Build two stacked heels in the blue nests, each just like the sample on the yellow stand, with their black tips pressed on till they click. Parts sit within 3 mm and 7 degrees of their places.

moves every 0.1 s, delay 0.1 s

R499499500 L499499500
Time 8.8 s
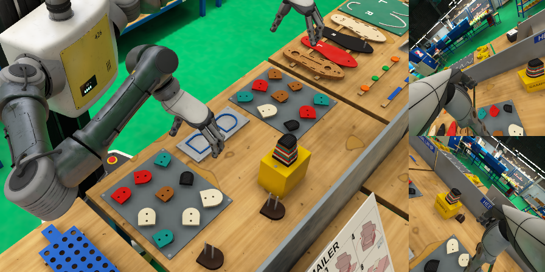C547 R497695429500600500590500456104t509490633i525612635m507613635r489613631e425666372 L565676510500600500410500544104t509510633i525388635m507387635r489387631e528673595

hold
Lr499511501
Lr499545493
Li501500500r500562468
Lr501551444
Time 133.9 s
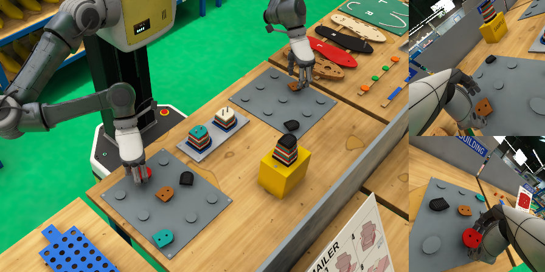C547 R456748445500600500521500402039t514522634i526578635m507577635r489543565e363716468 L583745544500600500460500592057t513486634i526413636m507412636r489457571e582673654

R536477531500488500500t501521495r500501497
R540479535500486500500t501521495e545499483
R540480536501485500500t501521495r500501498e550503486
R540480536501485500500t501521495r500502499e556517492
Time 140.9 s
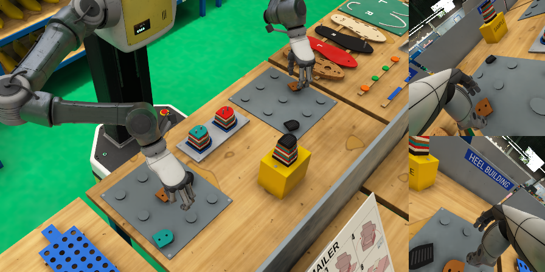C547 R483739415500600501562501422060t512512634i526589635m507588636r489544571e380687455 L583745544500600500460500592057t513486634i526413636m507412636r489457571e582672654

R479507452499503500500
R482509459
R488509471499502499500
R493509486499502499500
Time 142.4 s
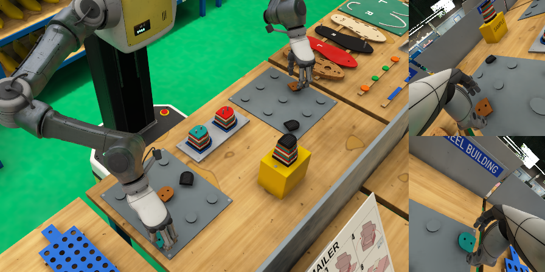C547 R474745393500600500559500419060t512512634i526589635m507588636r489544571e379689455 L583745544500600500460500592057t513486634i526413636m507412636r489457571e582673654

R500507501t501504500i500496500m500497500
R500515501t500504500i499498500m499498500
R500517501t501510499i499495500m499495499r500500498
R500513501t500501500i500498500m500497500r500500501
R500508501t500502500i500495500m500495500r500500501
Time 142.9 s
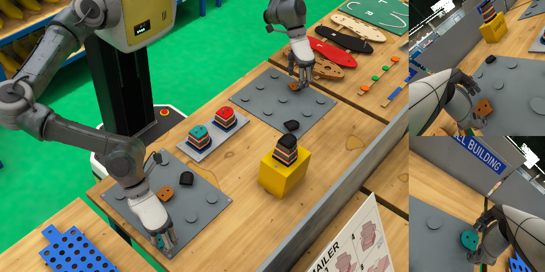C547 R474750393500600500559500419051t513518634i525586635m506585635r489544570e380692455 L583745544500600500460500592057t513486634i526413636m507412636r489457571e582673654

R499504502t500503500i500495500m500495500
Ri500495500m500495500
R499499501t501504500i500495500m500495500
Rt500499500i500495500m500495500
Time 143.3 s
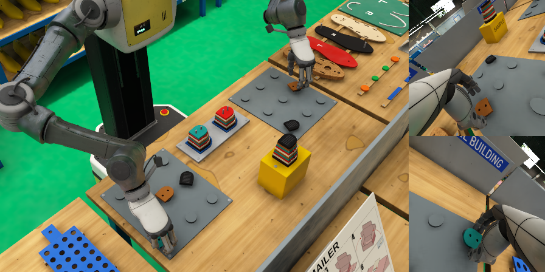C547 R474753393500600500559500419042t514521634i525580636m507579635r489544571e380693455 L583745544500600500460500592057t513486634i526413636m507412636r489457571e582673654

Rt500501500i500499500m500499500
R500499501t501510499i500497499m500497499r500500498
Rt502519497i499494499m500494498r500500497
Rt502521495i499491498m500492497r500500497
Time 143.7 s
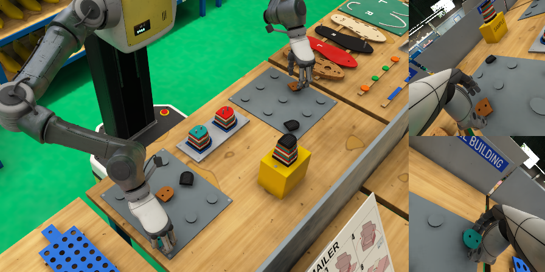C547 R474753393500600500559500419040t514521634i526578636m507577636r489544571e380693455 L583745544500600500460500592057t513486634i526413636m507412636r489457571e582673654

Rt501519496m500491497r500500497
R499498501t501520495i499488497m500489496r500500497
R499493501t501520496r500500497
R500487503t501520496m499489497r500500497
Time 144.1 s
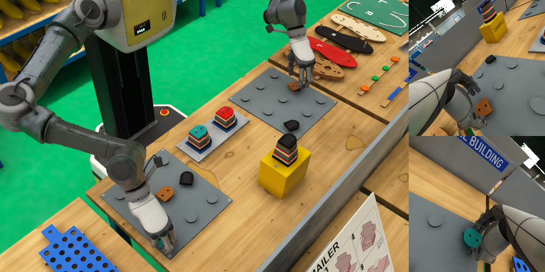C547 R474753393500600500559500419037t514523634i526577635m507577635r489544567e380693455 L583745544500600500460500592057t513486634i526413636m507412636r489457571e582673654

R504480512t502521495i499489498r500501497
R509476523500499500500t502521495i499490498m499490497r500501497
R513478536500498500500t502521495e499490500
R516484545501498500500t502521495r500501498e500493500
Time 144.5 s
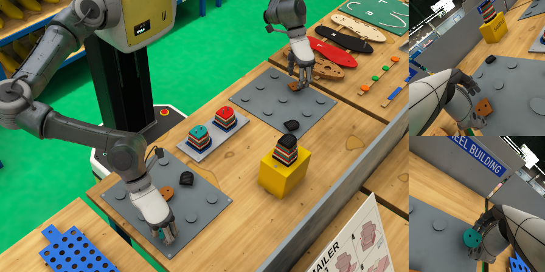C547 R476746398500600500559500419037t514523634i526577635m507576635r489545563e379690455 L583745544500600500460500592057t513486634i526413636m507412636r489457571e582672654

R518488550501497500500t502521495e503497499
R519490551501497500500t502521495r500501499e506500498
R519489551500497500500t502521495
R519489551500497500500t502521495
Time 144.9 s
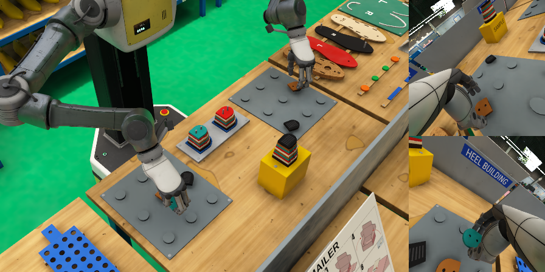C547 R483740417500600500562500421037t514523634i526577635m507576635r489546561e379688455 L583745544500600500460500592057t513486634i526413636m507412636r489457571e582672654

R518489551501497500500t502521495
R518489550501497500500t502521495
R519489550501497500500t502521495
R519489550501497500500t502521495
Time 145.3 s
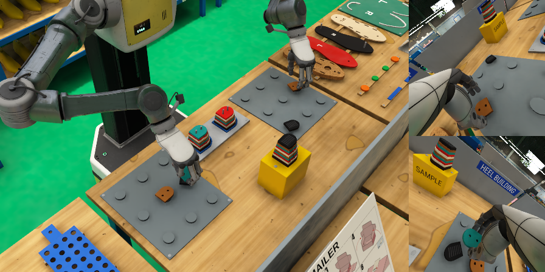C547 R491736437500600500565499424037t514523634i526577635m507576635r489546560e384689454 L583745545500600500460500592057t513486634i526413636m507412636r489457571e582672654

R518489551501497501500t502521495e528502494
R518490551500496501500t502521495
R518492550500497500500t502521495
R519494550501497500500t502521495
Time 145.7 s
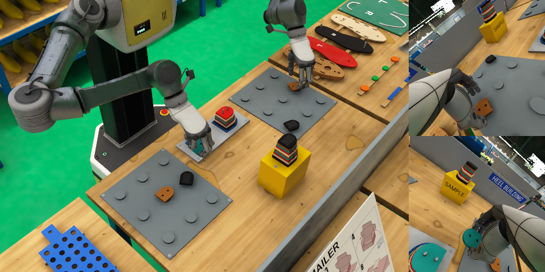C547 R498732458500600500568500427037t514523634i526577635m507576635r489546560e395691452 L583745545500600500460500592057t513486634i526413636m507412636r489457571e582673654

R518496551501497500500t502521495
R518497550500497500500t502521495
R516498545500497500500t502521495
R514498538500497500500t502521495
